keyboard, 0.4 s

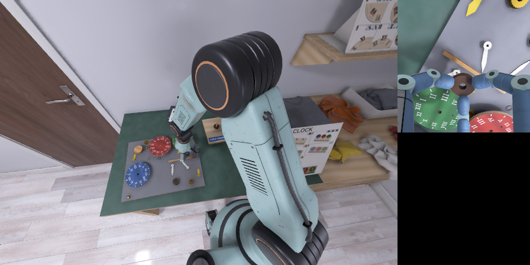R -68 669 318, 0 100 0, -96 0 -28, 29, tips 0 -24 132, 19 11 133, -19 11 132. Base. Head -7 56. Camera 733, 0 83 56, 100 0 0

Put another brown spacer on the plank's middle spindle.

> d77 r12 w55 e12 x15
